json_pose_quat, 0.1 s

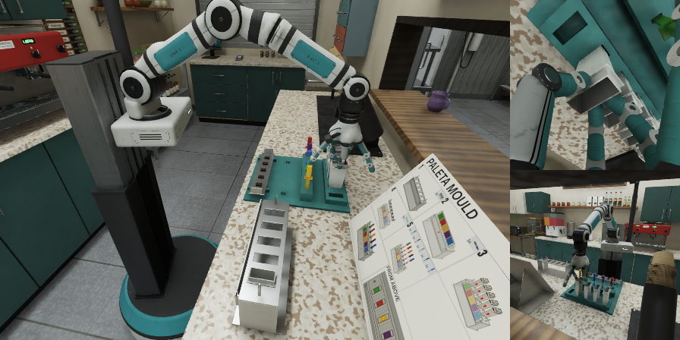R 718 -157 129, 0 0 -100, 25 97 0, 24, tips 0 -20 146, 99 -32 140, 10 16 147, -11 17 146, -98 -32 141. Base. Camera 403 -874 561, 3 84 -54, 100 -4 0
{"arm": {"position": [0.718, -0.157, 0.129], "rotation": [0.000, 0.124, 0.992, 0.001], "gripper": 0.024, "thumb": [0.000, -0.020, 0.146], "index": [0.099, -0.032, 0.140], "middle": [0.010, 0.016, 0.147], "ring": [-0.011, 0.017, 0.146], "little": [-0.098, -0.032, 0.141]}, "base": [0.000, 0.000, 0.000]}

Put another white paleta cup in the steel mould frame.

{"arm": {"position": [0.710, -0.168, 0.171], "rotation": [0.000, 0.124, 0.992, 0.000], "gripper": 0.009, "thumb": [0.000, -0.011, 0.141], "index": [0.095, -0.031, 0.143], "middle": [0.006, 0.007, 0.142], "ring": [-0.008, 0.008, 0.142], "little": [-0.094, -0.030, 0.143]}}
